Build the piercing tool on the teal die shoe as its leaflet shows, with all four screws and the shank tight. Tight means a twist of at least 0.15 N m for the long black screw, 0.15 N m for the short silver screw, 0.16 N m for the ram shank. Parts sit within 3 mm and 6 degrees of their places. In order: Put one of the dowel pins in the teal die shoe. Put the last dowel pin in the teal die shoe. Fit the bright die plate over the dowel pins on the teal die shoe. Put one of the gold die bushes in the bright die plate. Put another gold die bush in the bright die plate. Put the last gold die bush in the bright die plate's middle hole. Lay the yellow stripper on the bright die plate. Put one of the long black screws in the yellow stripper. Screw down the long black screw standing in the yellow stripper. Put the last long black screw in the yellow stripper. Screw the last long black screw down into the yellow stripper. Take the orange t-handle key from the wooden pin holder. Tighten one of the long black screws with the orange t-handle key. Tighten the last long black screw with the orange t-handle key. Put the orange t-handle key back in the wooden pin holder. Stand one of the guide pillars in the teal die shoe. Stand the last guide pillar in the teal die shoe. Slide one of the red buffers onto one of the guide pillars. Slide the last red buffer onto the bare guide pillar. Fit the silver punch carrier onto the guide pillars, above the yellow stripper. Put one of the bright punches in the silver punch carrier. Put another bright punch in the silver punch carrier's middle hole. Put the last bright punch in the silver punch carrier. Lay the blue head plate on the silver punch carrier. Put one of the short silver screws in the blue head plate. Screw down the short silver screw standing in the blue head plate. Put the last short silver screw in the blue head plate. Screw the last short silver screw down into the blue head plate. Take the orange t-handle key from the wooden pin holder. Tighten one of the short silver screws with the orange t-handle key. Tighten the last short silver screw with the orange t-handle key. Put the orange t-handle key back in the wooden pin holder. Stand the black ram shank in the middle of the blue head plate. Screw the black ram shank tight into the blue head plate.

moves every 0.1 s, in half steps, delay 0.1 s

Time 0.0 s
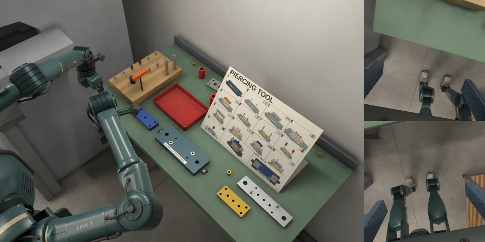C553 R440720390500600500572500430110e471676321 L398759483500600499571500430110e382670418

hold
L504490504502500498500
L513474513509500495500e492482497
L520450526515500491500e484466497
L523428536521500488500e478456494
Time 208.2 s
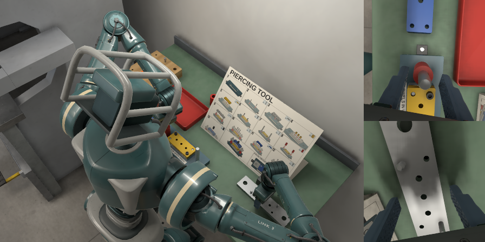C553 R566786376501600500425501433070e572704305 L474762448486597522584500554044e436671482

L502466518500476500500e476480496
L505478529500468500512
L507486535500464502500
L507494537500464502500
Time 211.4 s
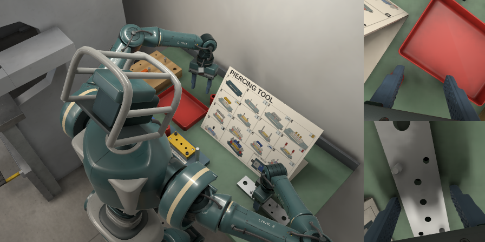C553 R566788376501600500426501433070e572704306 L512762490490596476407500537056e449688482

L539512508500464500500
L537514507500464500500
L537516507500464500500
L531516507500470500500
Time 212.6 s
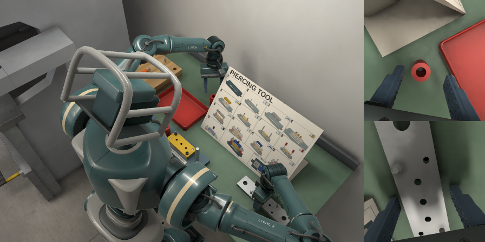C553 R566788376501600500425501433070e572704306 L525769492501596474400500495053e458695479

L504544496
L502542498
L500540500
L500532500
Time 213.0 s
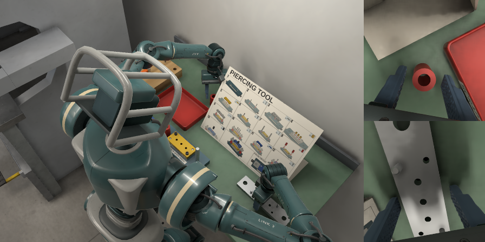C553 R566788376501600500425501433070e572704306 L525778492501596473400500495050e460701478

L500518500
L500506500
hold
hold
L500500500500500500460
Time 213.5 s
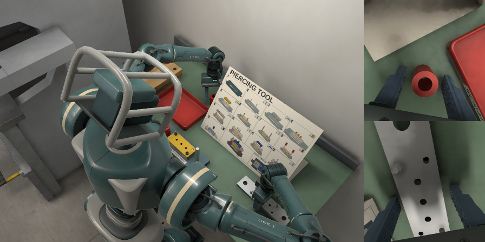C553 R566788376501600500425501433070e572704306 L525781492501596474400500495050e460703477

L500500500500500500460
L500500500500500500460
L500500500500500500462
hold
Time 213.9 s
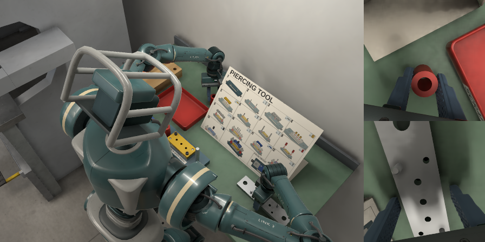C553 R566788376501600500425501433070e572704306 L525781492501596474400500495031e460703477

hold
L498490500500502500500
L496474500500504500500
L486458501500512500500
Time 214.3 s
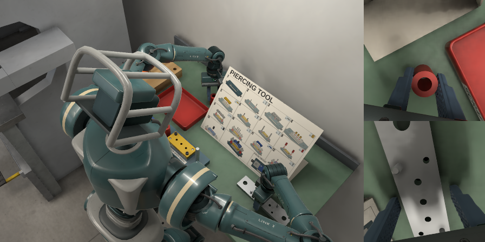C553 R566788376501600500425501433070e572704306 L525778492501596474400500497030e459701478

L470446499500524500500
L454444496500532500500e460442516
L444450493500536500500e454446518
L438458492500536502500
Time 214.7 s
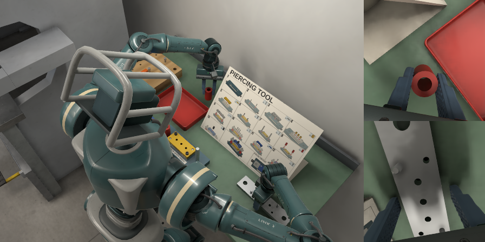C553 R566788376501600500425501433070e572704306 L516767491495597475402500519030e451690482

L436466492498536502500
L436470492498536500500
L439472490500536500500
L441474489500536502500
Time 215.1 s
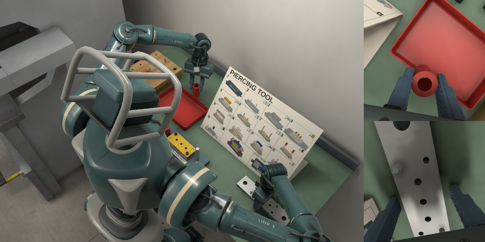C553 R566788376501600500426501433070e572704306 L502760489489597477411500546030e439683485

L443476487500536502500
L445478483500536500500
L450480481500536500500
L454480480500536500500
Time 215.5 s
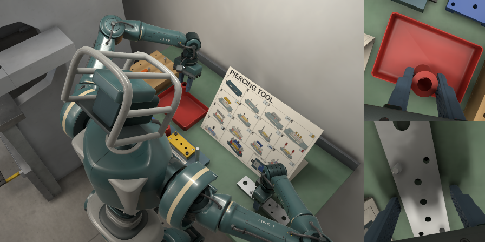C553 R566788376501600500425501433070e572704306 L491755486483597481425500566030e431679486

L458482476498534502500
L462482474498534502500e474480496
L466484473500536500500
L473484469500536500500
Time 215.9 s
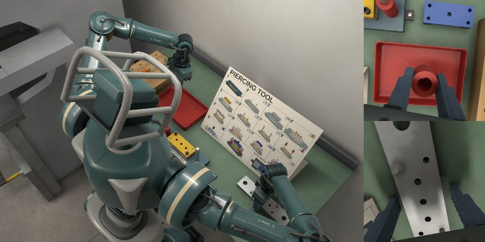C553 R566788376501600500425501433070e572704306 L481751480478597487449500586030e422674486

L481484466500536500500
L489486465500536500500
L495488463500536502500
L500490460500536502500
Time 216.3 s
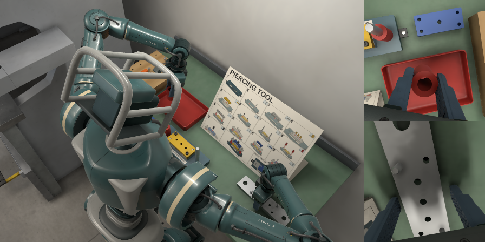C553 R566788376501600500425501433070e572704306 L478748472475597494475500597030e421672485

L506490460500534500500
L510490461498534500500
L514492459498536500500
L518494459500536500500e533486489
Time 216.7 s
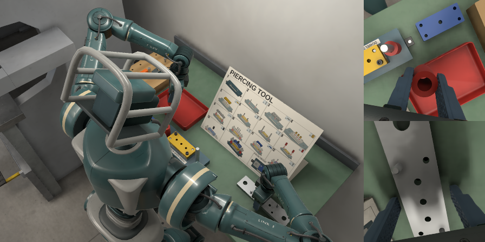C553 R566788376501600500425501433070e572704306 L480745463474597500502500600030e425670483

L522494460500536500500e537484487
L524494460500536500500
L524496460500536500500
L526496460500536500500
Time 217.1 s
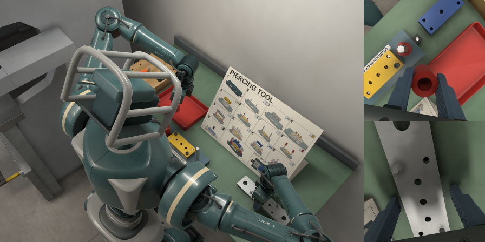C553 R566788376501600500425501433070e572703306 L485744454475597508530500595030e434667480

L528496458498534500500
L528496458498534500500
L528496460500536498500
L530496461500536498500
